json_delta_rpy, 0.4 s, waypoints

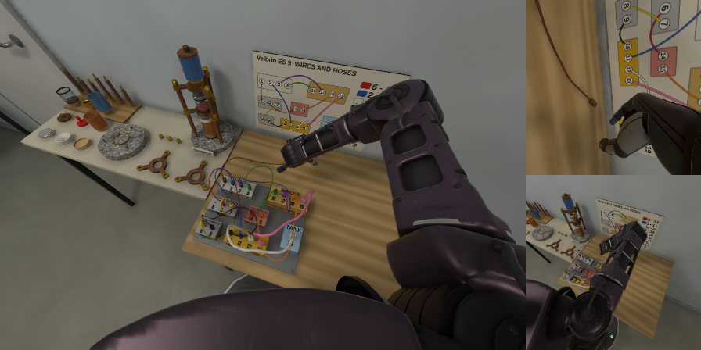R 538 -234 82, -6 -63 -77, 100 -10 0, 16, tips 13 20 105, 12 59 105, 6 37 63, -8 33 55, -18 33 50. Base. Head -5 57. Camera 121 -8 648, 54 -4 -84, -8 -100 0

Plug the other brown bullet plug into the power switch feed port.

{"arm": {"position": {"x": 6.9, "y": -28.3, "z": -40.4}, "rotation": {"roll": -4.2, "pitch": 0.4, "yaw": -0.7}, "thumb": {"thumb_x": -0.3, "thumb_y": 0.2, "thumb_z": 0.1}, "index": {"index_x": -0.1, "index_y": 0.1, "index_z": 0.0}, "middle": {"middle_x": 0.0, "middle_y": 0.0, "middle_z": 0.1}, "ring": {"ring_x": 0.0, "ring_y": 0.1, "ring_z": -0.5}, "little": {"little_x": 0.2, "little_y": 0.0, "little_z": -0.7}}, "head": {"pan": -0.1, "tilt": 0.0}}
